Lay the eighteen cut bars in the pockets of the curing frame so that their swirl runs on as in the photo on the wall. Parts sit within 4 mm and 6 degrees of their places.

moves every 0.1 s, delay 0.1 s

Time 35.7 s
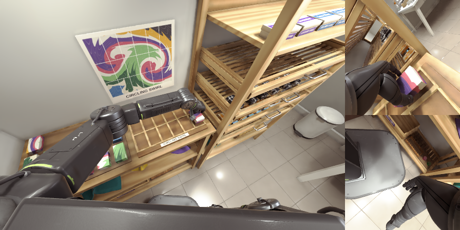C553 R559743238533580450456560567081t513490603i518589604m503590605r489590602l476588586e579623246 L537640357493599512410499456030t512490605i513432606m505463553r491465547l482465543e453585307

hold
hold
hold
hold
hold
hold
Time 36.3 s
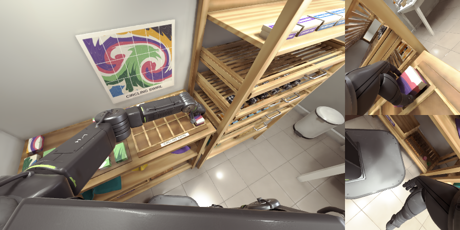C553 R559743238533580450456560567081t513490603i518589604m503590605r489590602l476588586e579623246 L538645357494599512410500456030t512490605i513432606m505463553r491465547l482465543e456587305

hold
L498499499
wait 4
L499500499
hold
L499502499
L499504499
L499505499
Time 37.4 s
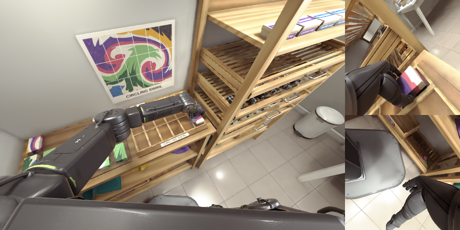C553 R559743238533580450456560567081t513490603i518589604m503590605r489590602l476588586e579623246 L538645357494599512410500456030t512490605i513432606m505463553r491465547l482465543e456588305

L499505499
L500504499
hold
L499500499
hold
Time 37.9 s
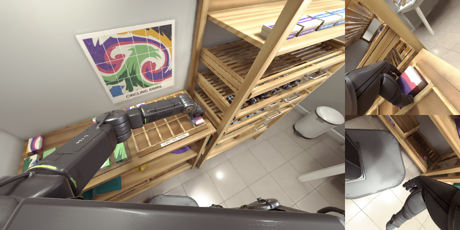C553 R560743238533580450456560567081t513490603i518589604m503590605r489590602l476588586e579623246 L538647358494599512410500456030t512490605i513432606m505463553r491465547l482465543e457588305

hold
Lt501488499i501512499r500499500
Lt500496500i500504500r500499500
Lt500501500i500499500r500501500
Lt500501500i500499500r500501500
L499497499t500502500i500498500
L496485499t500501500i500499500
L490471499
L469465500498500499500
L447467500497500499500
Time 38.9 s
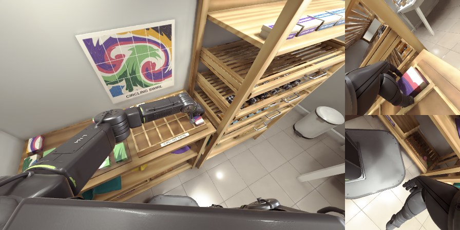C553 R559743238533580450456560567081t513490603i518589604m503590605r489590602l476588586e579623246 L537644357494599513410500456034t512492605i512428606m505463553r492465547l482465543e455587306

L425478501496500498500m500501503r500500503l500501503e429488497
L413487500496500498500m500501506r500501503
L407494499495500498500t501500500m500501506l501502505
L406498497494500498500m500500505r500501505l500500503
L406499495494500498500m500499504
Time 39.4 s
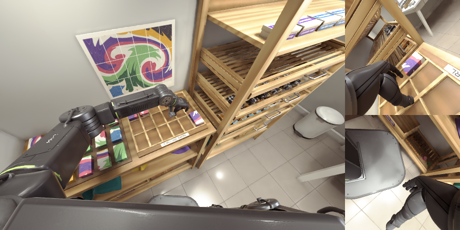C553 R560743238533580450456560567081t513490603i518589604m503590605r489590602l476588586e579623246 L512636357496600509410500456034t512492605i512428606m505464558r492466550l482466546e430584304

L406499493495500498500l500500501
L405500491495500498500r500500502l500500501
L405500488495500498500
L406500484495500498500l500500501e449484461
L407499481494500498500l501501501e453482459
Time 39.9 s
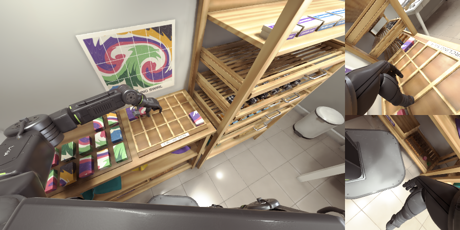C553 R560743238533580450456560567081t513490603i518589604m503590605r489590602l476588586e579623246 L476636355499600502410500456034t513492605i512428606m505463562r492467555l482466549e406580291

L409499477494500498500l501501501e458481459
L410499473494500498500e462481457
L411499469495500498500e466481457
L412499465495500498500e470480458
L414499462495500497500e474479459
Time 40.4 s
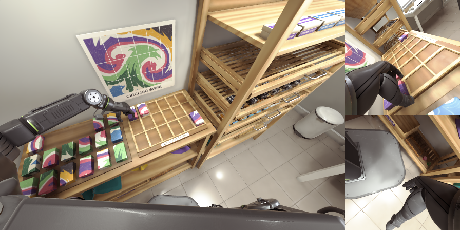C553 R560743238533580450456560567081t513490603i518589604m503590605r489590602l476588586e579623246 L441636345502600495410500456034t513492605i512428606m505463562r492467555l482467550e389573274

L416499458495500497500e477476460
L418499455495500498500
L420499453495500498500
L421499450494500498500
L423499449494500498500
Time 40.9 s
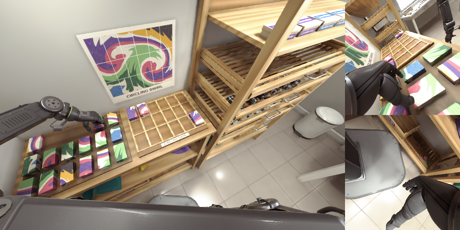C553 R560743238533580450456560567081t513490603i518589604m503590605r489590602l476588586e579623246 L409636329506599489410500456034t513492605i512428606m505463562r492467555l482467550e381564259

L429502450495500498500
L436507454496500499500
L450515463496500499500
L465520473
L480517483
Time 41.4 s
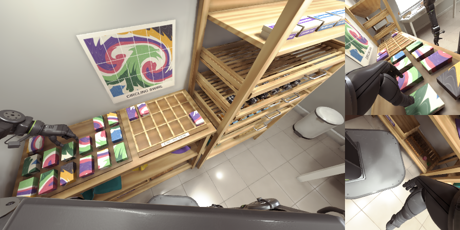C553 R560743239533580450456560567081t513490603i518589604m503590605r489590602l476588586e580623247 L383637311509598483410501456034t513492605i512428606m505463562r492467555l482467550e378558251

hold
hold
hold
hold
hold
